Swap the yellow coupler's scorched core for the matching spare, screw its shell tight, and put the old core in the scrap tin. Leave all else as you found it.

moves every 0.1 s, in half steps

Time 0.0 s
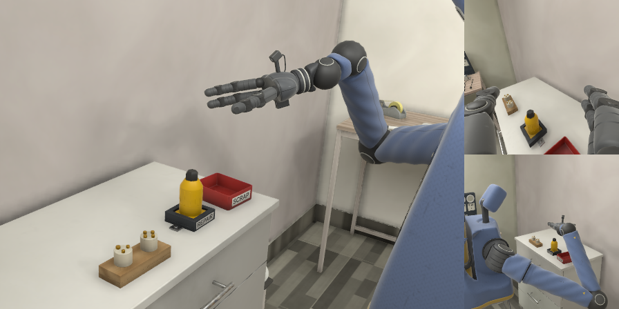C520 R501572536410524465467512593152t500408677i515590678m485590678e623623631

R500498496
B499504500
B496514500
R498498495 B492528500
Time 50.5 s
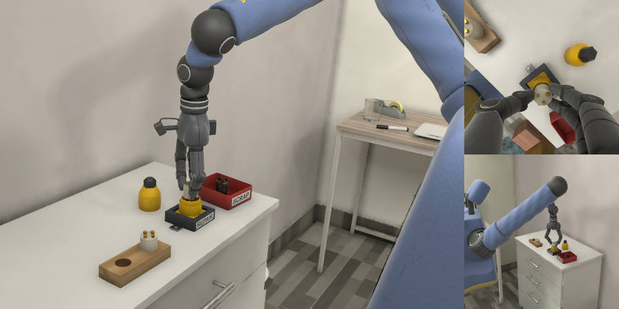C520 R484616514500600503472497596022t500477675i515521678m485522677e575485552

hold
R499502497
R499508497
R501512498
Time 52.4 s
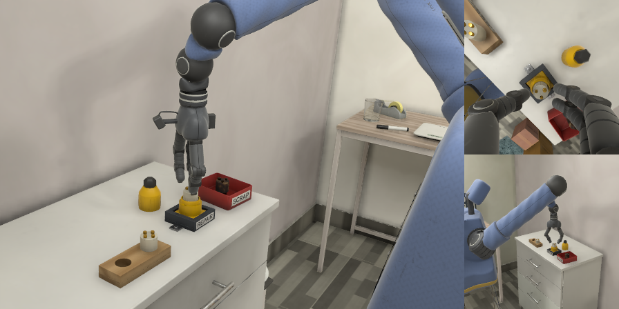C520 R483611515500600503470497595049t500463676i515535678m485535678e577484552

R438480531498494499500t500492500e470502484
R423498539498492499500i500503500e453512483
R422504541497492501500e449520486
R434506534499494502500
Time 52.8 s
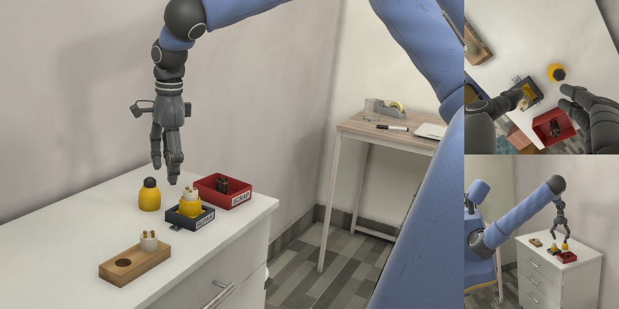C520 R468610523501600501465500594065t500456676i515543678m485543678e568485548

R448504527499496502500
R467502515
R478500510502498501500
R487500505502498501500
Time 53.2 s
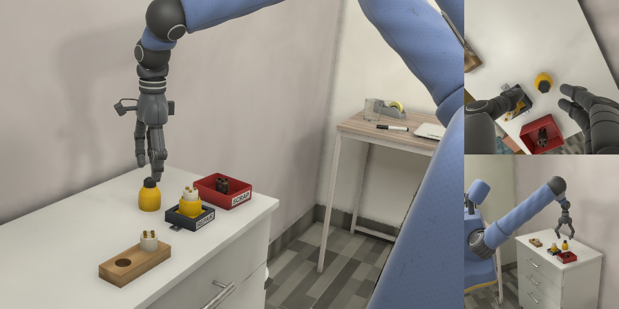C520 R459611528500600500463500593065t500456676i515543678m485543678e563488546

R493498501
R497498501
hold
hold
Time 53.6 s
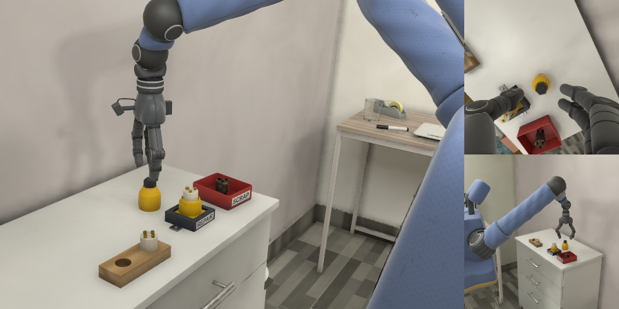C520 R458611528500600500463500593065t500456676i515543678m485543678e562488546

R500498496
hold
hold
hold
R501510498
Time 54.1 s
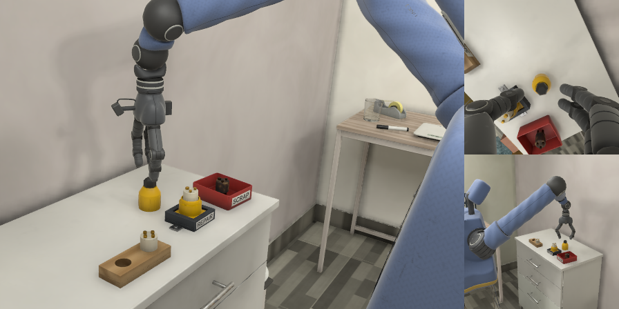C520 R458611528500600500463500593065t500456676i515543678m485543678e562488546

R502526496
R502548496
R502560495t500504500i500496500m500496500
R502564495i500497500m500498500
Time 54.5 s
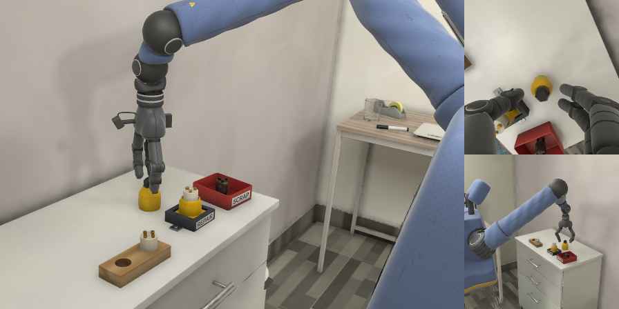C520 R459620528500600500463500593064t500456676i515543678m485543678e559493548

R502556496t500513498i500490498m500490499
R502540496t500503500i500497500m500498500
R502524496t500510498i500491499m500491499
R499512497t500501501i500499501m500498501
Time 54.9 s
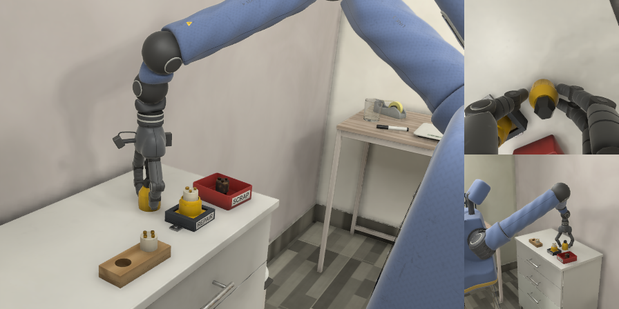C520 R459630528500600500463500593050t500464675i515536677m485537677e557498551

R499506497t500503501i500496501m500496501
R501502498i500498500m500498500
R501500498t500514497i500489498m500490498
Rt500524492i500482495m500482495
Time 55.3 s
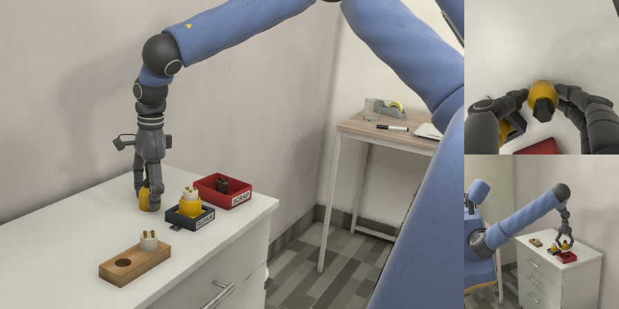C520 R459631528500600500463500593043t500468676i515533678m485533678e556499551

Rt500527490i500479494m500480494
Rt500528489i500477493m500477493
hold
R501496498
R502486496i500477493
